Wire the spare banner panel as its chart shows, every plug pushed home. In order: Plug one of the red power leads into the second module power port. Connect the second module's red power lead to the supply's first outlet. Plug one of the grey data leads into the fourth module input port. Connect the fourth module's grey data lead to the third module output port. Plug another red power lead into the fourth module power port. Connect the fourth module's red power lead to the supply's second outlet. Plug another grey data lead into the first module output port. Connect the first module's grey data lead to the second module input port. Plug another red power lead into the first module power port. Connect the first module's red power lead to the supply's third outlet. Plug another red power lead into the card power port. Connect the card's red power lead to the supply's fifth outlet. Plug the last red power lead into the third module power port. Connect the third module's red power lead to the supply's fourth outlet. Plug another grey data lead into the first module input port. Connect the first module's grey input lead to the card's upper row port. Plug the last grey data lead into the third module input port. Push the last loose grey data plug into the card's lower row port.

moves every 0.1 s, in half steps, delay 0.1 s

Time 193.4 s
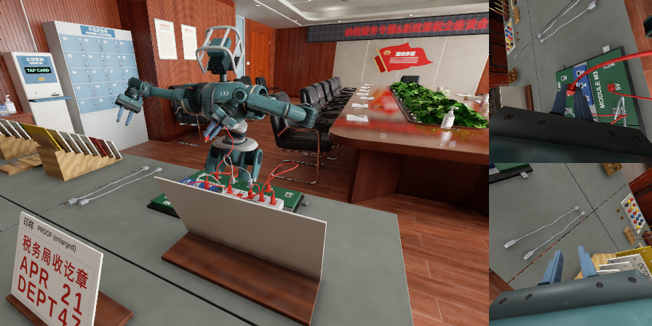C523 R351563532481577439431445453030e342535637 L462567487436574479555563555015e568551506

L553462435535440515500
L553472435537438515500
L553482435537438517500
L553490437533438521500
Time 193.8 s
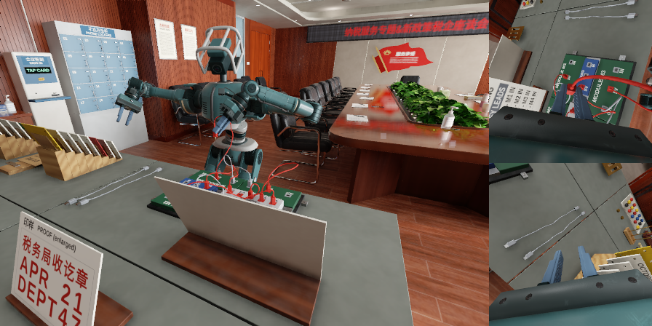C523 R351563532481577439431445453030e342535637 L473561473439574471516547587015e573548511

L553496437533440521500
L553498437533440522500
L552502438532440524500
L550508446530442524500
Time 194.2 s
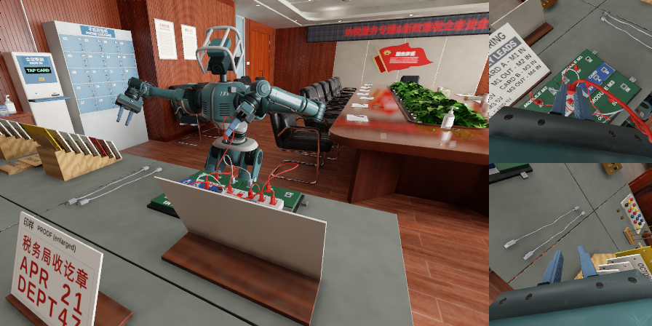C523 R351563532481577439431445453030e342535637 L486560458442571461464520591015e577548515

L544518453528446523500
L534538462523456520500
L525558472516468515500
L516578482508482509500
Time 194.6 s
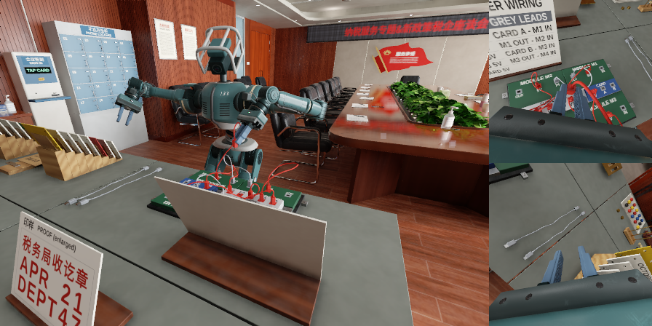C523 R351563532481577439431445453030e342535637 L492569451444570456438500578015e581548519

L510590488503492503500
L506598494
L506598494
L506596495
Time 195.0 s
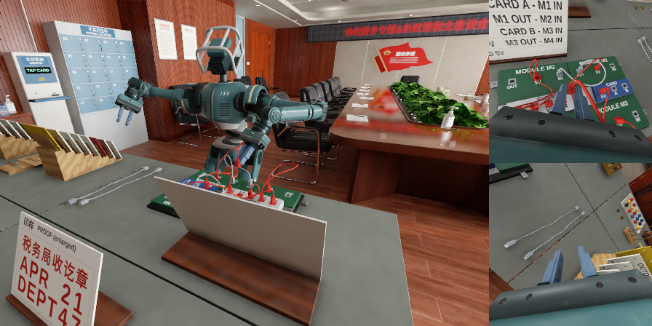C523 R351563532481577439431445453030e342535637 L493587449445570455436499577015e582549521

L503592497
L501578498
L500562500
L500540500
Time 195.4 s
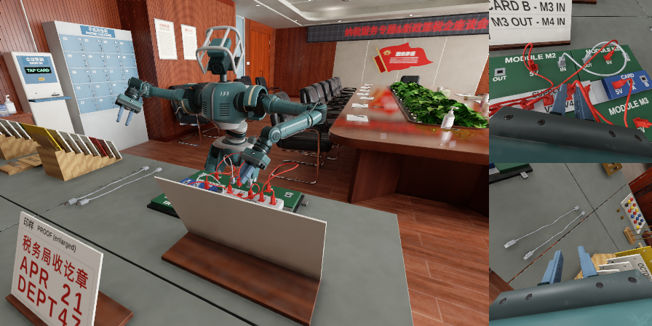C523 R351563532481577439431445453030e342535637 L494604449445570455436499577015e581552521

L502524501
L502510501
hold
hold
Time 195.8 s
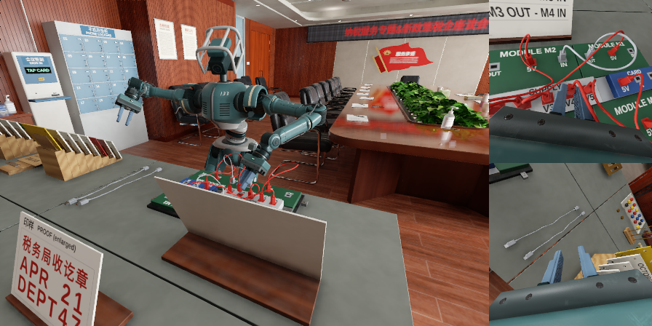C523 R351563532481577439431445453030e342535637 L494607449445570455436499577015e581553520

L500500500
L498504499
L498508499
L498510499
L500512500
L500512500
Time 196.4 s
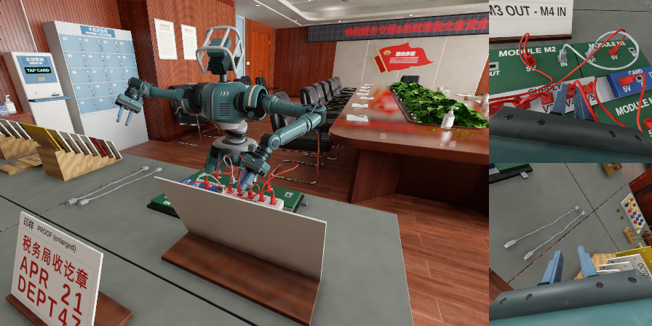C523 R351563532481577439431445453030e342535637 L494608449445570455436499577015e581553520

L500512500
L500514500
L500520500
L500524500
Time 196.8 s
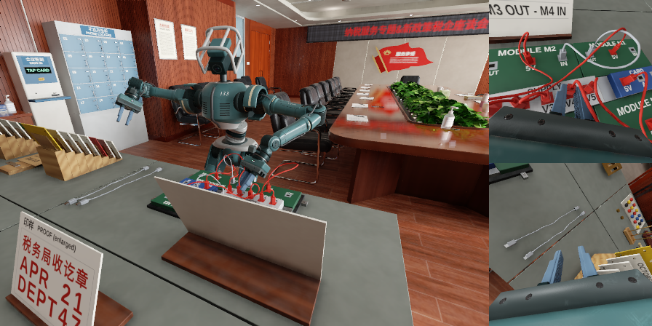C523 R351563532481577439431445453030e342535637 L494609449444569454436500577015e581554520

L500528500
L500532500
L500538500
L500542500506500495500
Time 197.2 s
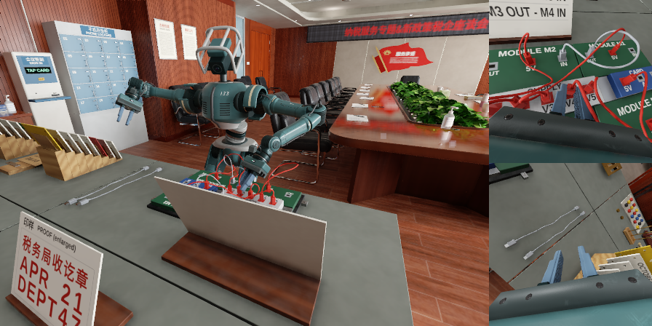C523 R351563532481577439431445453030e342535637 L494609449443568453437500577015e581553520

L500546500e491508489
Le491506489
hold
hold
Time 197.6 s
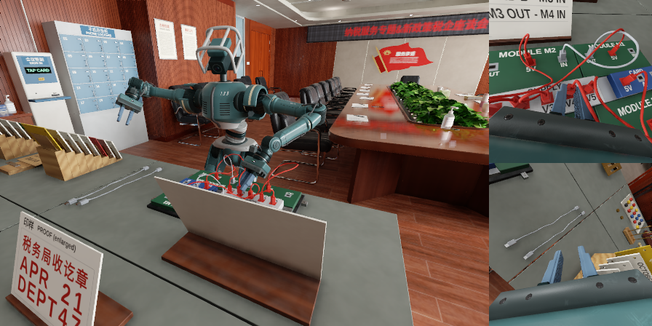C523 R351563532481577438431445453030e342535637 L494609449443567452437501577015e581553520

hold
L500544500
L499536502
L501530502
L503522503
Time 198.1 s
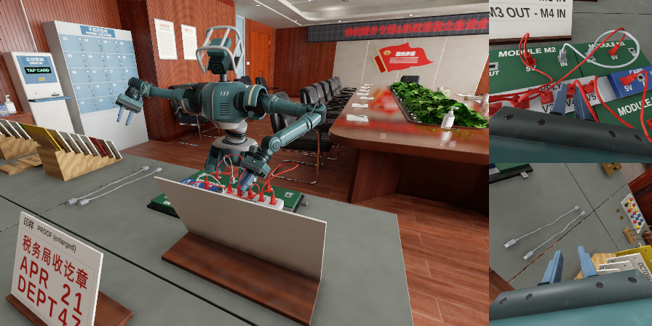C523 R350564532481577439431445453030e342535637 L494610449444568454436500577015e581553520

L501508502
L501508502
L501510502503500497500
L503514503505500497500
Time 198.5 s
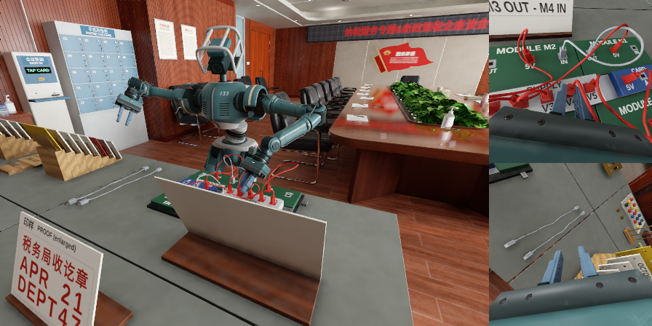C523 R350563532481577439431445453030e342535637 L494611449444569454437500577015e581553520

L503516503506500495500
L503520503
L503522503
L503526503506498495500
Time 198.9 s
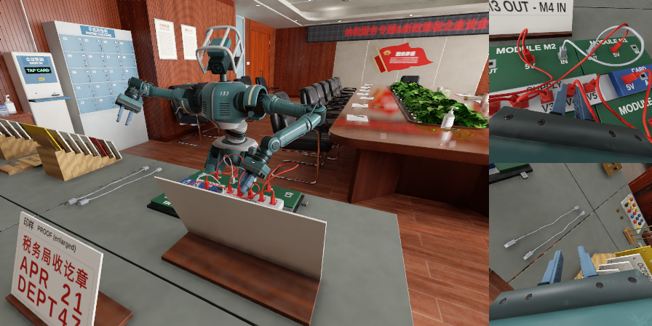C523 R350563532481577439431445453030e342535637 L494611449445570455437500577015e581553520

L503528503506498494500
L505528504
L505530504
L505534504
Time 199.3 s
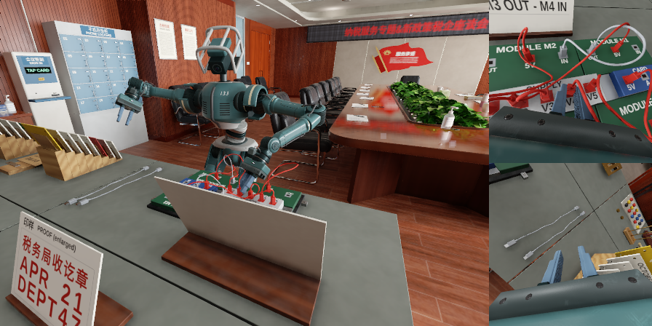C523 R350563532481577439431445453030e342535637 L494611449445570454436500577015e580553520

L505538504508500494500
L505540504
L505542504508500494500
L506544506
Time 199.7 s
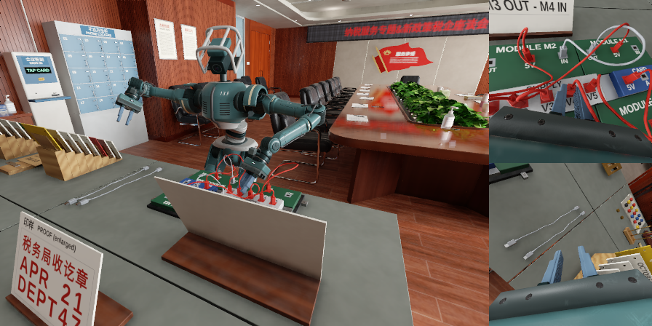C523 R350563532481577439431445453030e342535637 L494611449444569454436499577015e580553520

L501504496500500500500
hold
hold
hold
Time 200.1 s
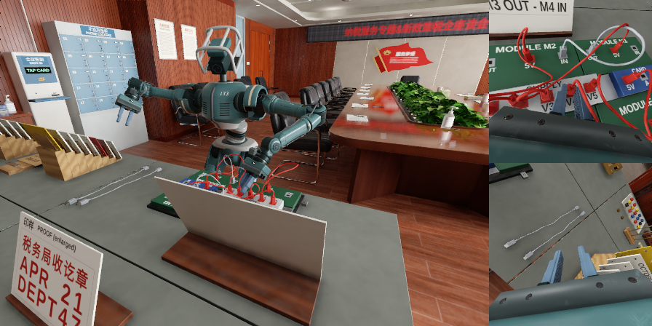C523 R351563532481577439431445453030e342535637 L494611449444569455436499577015e581553520

hold
hold
L499504496501500498515
hold
hold
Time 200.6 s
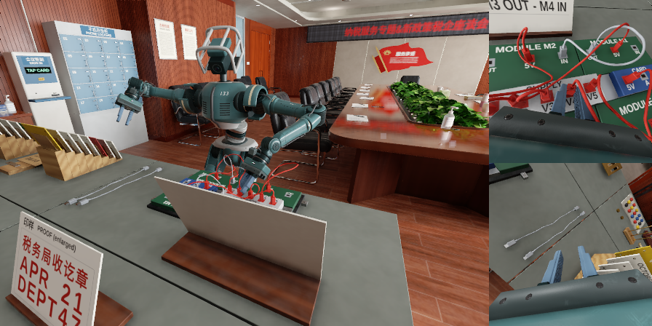C523 R351563532481577439431445453030e342535637 L494612448444570455436499577025e580553519

L500500500
L501498502
L507492504
L512486508
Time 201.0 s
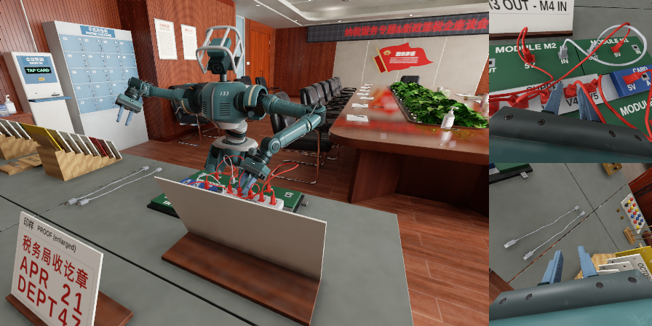C523 R351563532481577439431445453030e342535637 L494611449445570455436499577030e581553520

L517474513
L521466519
L525462520
L527464521
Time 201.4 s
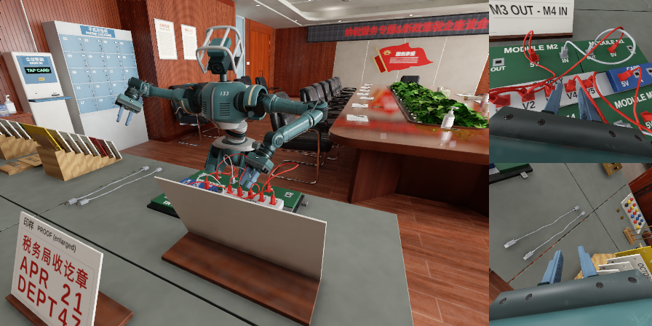C523 R351563532481577439431445453030e342535637 L499604452445570455436500577030e584548525

L525464520
L525462520
L523462520
L525462520
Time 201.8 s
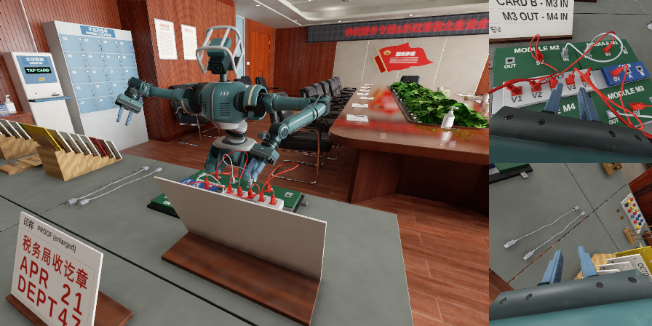C523 R351563532481577439431445453030e342535637 L504597457445570455436500577030e588543532

L525462520
L525464520
L518472516
L514480510
